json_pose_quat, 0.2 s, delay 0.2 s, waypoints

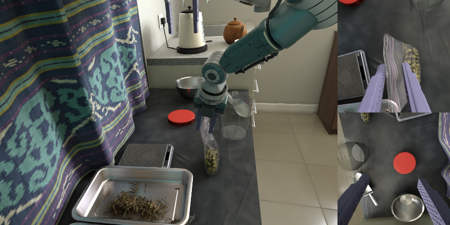R 347 46 384, -1 5 -100, 98 -21 -2, 80. L 255 255 135, 18 -35 -92, -98 4 -21, 27. Camera 179 853 516, 26 -84 -47, -97 -25 -9
{"right": {"position": [0.347, 0.046, 0.384], "rotation": [0.024, -0.778, -0.628, -0.010], "gripper": 0.080}, "left": {"position": [0.255, 0.255, 0.135], "rotation": [0.054, 0.665, -0.720, 0.193], "gripper": 0.027}}

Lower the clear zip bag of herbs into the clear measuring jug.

{"left": {"position": [0.255, 0.255, 0.136], "rotation": [0.053, 0.665, -0.720, 0.193], "gripper": 0.022}}
